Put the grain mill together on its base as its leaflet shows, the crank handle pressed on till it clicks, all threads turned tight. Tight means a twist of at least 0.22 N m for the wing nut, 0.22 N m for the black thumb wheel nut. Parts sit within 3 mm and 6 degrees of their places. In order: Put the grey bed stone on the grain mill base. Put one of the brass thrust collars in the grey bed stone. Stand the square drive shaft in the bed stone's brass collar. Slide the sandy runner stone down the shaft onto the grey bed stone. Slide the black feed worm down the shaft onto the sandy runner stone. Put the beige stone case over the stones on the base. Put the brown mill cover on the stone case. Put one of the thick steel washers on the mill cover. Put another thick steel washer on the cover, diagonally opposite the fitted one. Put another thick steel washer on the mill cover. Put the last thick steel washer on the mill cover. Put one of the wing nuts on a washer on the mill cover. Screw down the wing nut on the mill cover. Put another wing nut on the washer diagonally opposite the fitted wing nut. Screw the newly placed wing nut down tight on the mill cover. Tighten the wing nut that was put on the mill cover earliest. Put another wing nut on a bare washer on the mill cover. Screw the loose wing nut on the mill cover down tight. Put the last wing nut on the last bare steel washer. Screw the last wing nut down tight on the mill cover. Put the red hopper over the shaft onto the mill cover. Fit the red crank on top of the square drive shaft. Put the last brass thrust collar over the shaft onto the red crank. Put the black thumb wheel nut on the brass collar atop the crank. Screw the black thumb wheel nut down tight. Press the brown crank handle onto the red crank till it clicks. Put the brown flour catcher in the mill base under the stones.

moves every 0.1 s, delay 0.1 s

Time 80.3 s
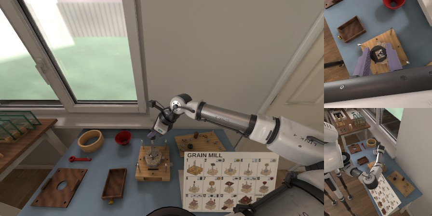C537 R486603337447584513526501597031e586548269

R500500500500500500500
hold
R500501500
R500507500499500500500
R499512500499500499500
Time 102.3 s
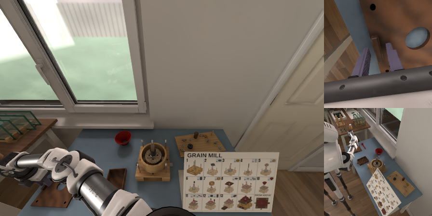C537 R342671307498600501600502497032e430592291

hold
hold
R500499500500500500468
hold
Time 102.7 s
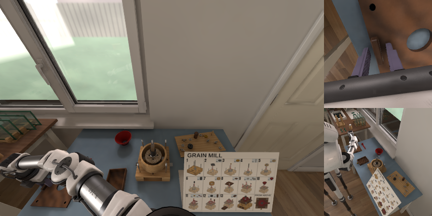C537 R342672307498600501600502497032e430592290

R500500500
hold
hold
hold
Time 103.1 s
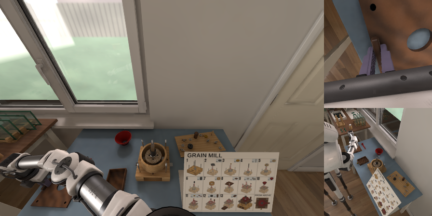C537 R342672307498600501600502497013e430592290

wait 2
R500490500
R501477500
R504461502
R509451502
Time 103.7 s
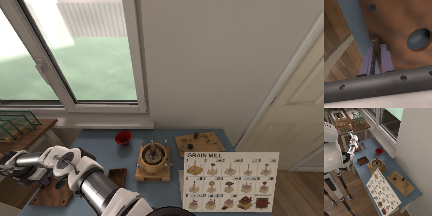C537 R343664307498600501600502497013e432586295

R518447504
R526449505
R535456508
R542463510
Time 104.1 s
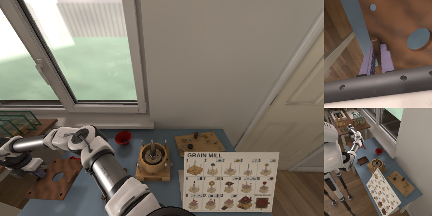C537 R353644310498600502600502497013e444572309

R547470511
R550475511
R552478512
R553479513500499499500
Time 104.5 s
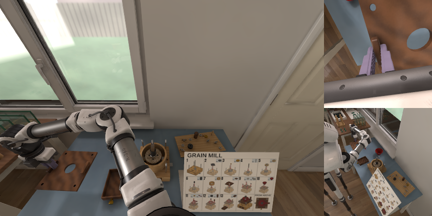C537 R374634314498600501600502497013e464562321

R553479512
R552480512
R552480512
R552480512499499499500
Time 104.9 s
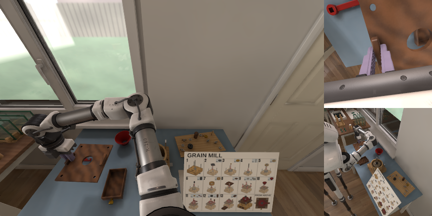C537 R396626319498600501600502497013e486554327

R552479512
R553479512
R553479513
R552480512e552498496
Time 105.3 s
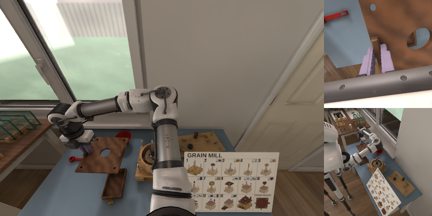C537 R418617324499600501600501498013e509548327

R552479513e552508496
R552480513e550506492
R553480513
R553479513500499499500
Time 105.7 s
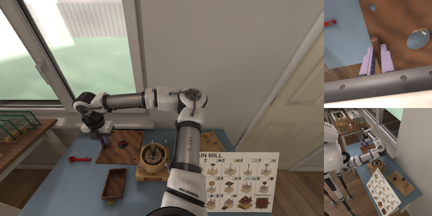C537 R440609329499600501600501498013e531549324

R552479513
R551481512
R549491511
R544502510
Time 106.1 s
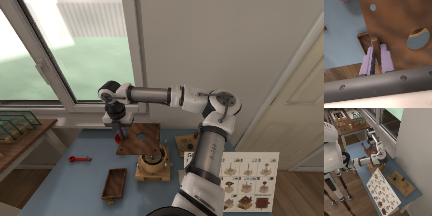C537 R461602334499600500600501499013e550548315

R528512507
R511517503
R501513500
hold
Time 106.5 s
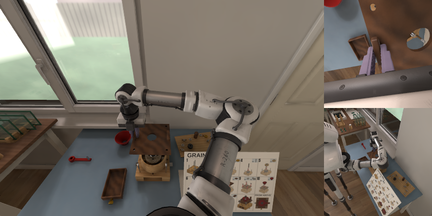C537 R468608336499600500600501499013e556551312

R500499500
hold
R500501500
R501509501500500499500
R501519501
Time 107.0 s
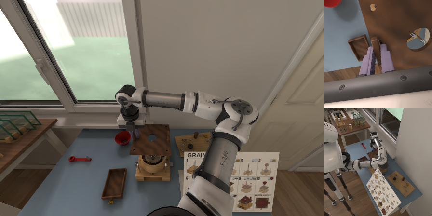C537 R468609336499600500600501499013e556552312

R501528501501500499500
R500532500e500516505
R500534500
R500533500
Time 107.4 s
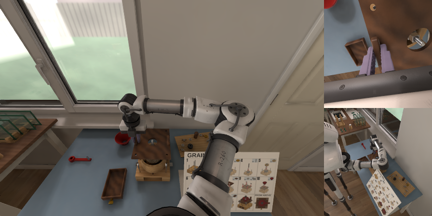C537 R468621337500600501600500499013e556558314

R500528500
R500522499
R500512500
hold
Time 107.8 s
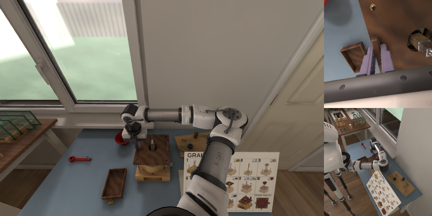C537 R468632336500600501600500499013e556563315

hold
hold
R501500499
R500503499
R500505500499500499500
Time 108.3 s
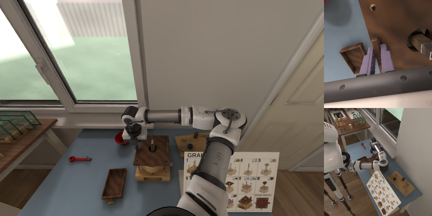C537 R468633336500600501600500499013e556563315

R500506500
R500505499
R500505499
R500505500
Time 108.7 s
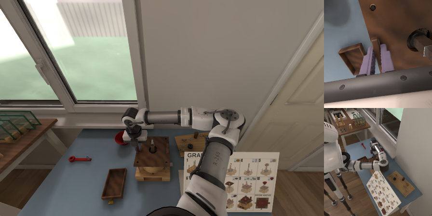C537 R468635336500600500600500499013e556564315

R500506500
R500505500
R500505500
R501505500
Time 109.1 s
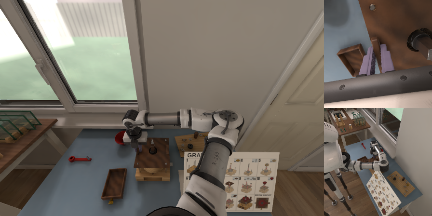C537 R468638336500600500600500499013e555565316

R501505500
R501505500
R500505500
R500505500
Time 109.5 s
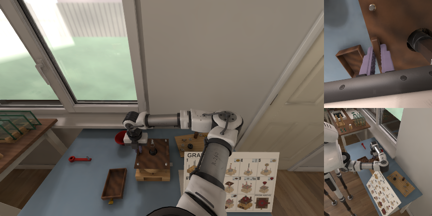C537 R469640336500600500600500499013e555566316

R500505500
R500504500
hold
hold
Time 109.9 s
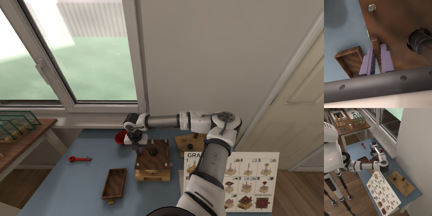C537 R468642337500600500600500499013e555567316

R500501500500500500510
hold
hold
hold
hold
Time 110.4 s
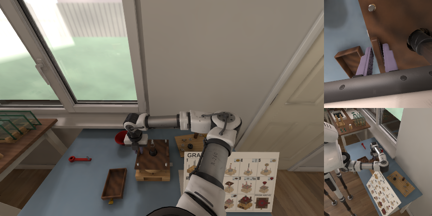C537 R469642336500600500600500499023e555567316

hold
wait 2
R500491500
R500480500
R501466500
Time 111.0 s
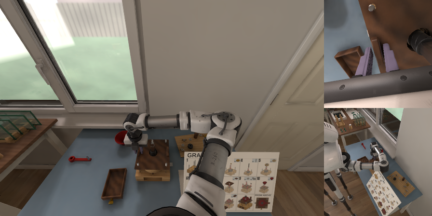C537 R468640336500600500600500499023e555565316

R502455500
R505450502500499500500
R510451505500497500512e508481489
R520457510500495500500e514488486
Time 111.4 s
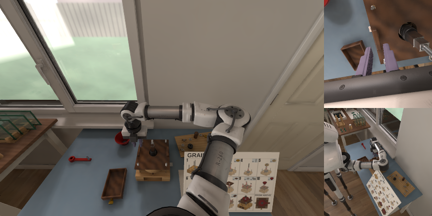C537 R470621337500600501600500500023e558556312

R531467515500492500500
R540486519499490500500
R545503521499489500500
R545517522500489500500
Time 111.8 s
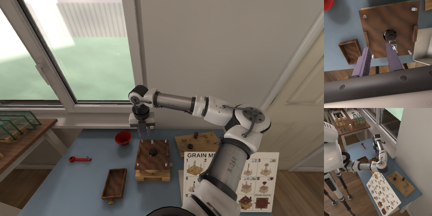C537 R483611344500600500599500512035e567557304

R543524521500490500500
R541527520500490499500
R540528519500490499500
R540528519501490500500
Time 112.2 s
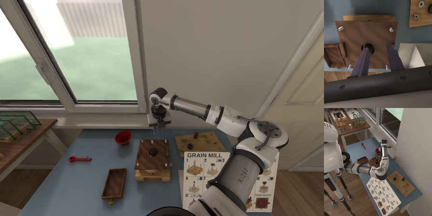C537 R501621353500600500596500527035e575565298

R541528519501490500500
R541528519500490500500
R539528519500490500500
R539529519500490499500
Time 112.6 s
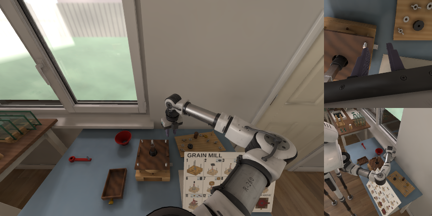C537 R518633361499600500591501541035e579572293

R538530518500490499500
R535535517501492500500
R530539514501493500500
R521543510501495500500
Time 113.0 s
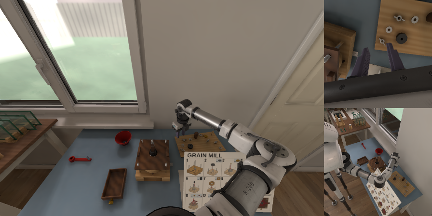C537 R533646368500600500585500553035e581579291

R513544507500496500500e498526500
R506536503
R502524501
R500511500
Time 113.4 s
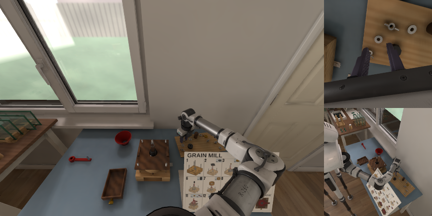C537 R538663371500600500582500557035e579588291

hold
R500500500
hold
hold
Re500485503
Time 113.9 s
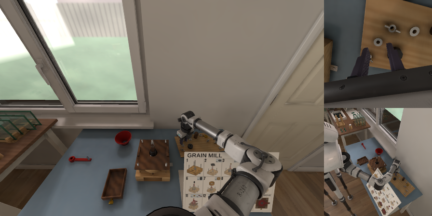C537 R538664371500600500582500557035e579588292

Re498474507
R499500500e496467509
hold
R499500500e493470509
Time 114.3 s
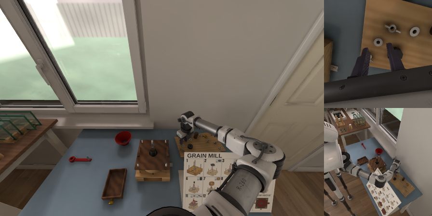C537 R539665371500600501582500557035e578578294

Re493472508
hold
hold
hold
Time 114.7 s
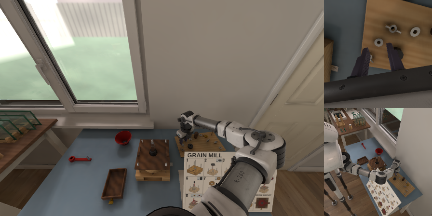C537 R538664371500600500582500557035e577570296

hold
R500501500
R501507501
R501514501501500499500
R501519500
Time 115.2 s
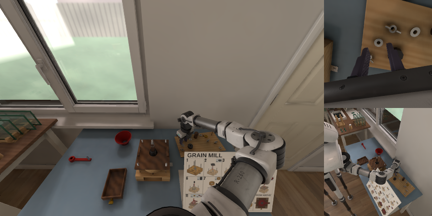C537 R539666371500600501582500557035e576572297

R500520499
R500516500
R500511500
R500506500
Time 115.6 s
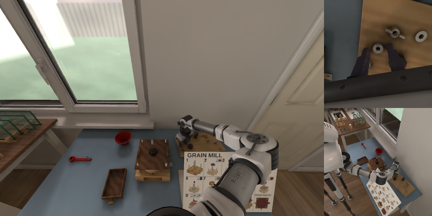C537 R539673371501600501582499557035e576576298

hold
R500500500500500500465
hold
hold
hold
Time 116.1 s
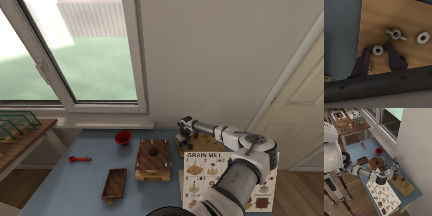C537 R539674371501600501582499557034e576576298

hold
hold
hold
hold
R500491500
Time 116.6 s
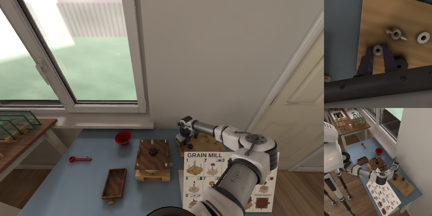C537 R539674371501600501582499557020e576576298

R500479500
R499464500
R496454498
R489449494
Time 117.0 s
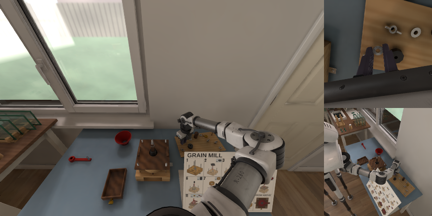C537 R538661371501600502582499557020e577568296

R481451490
R472457486
R465463483
R461469481
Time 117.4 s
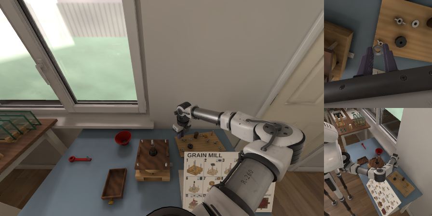C537 R527642365501600501582499557020e576556293

R458472480
R458475479
R461479480e494497506
R473494487e498509507
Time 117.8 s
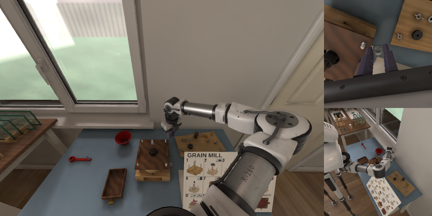C537 R510631356501600501582499557020e573549295

R486508494e499512507
R495510498
R499504499
hold
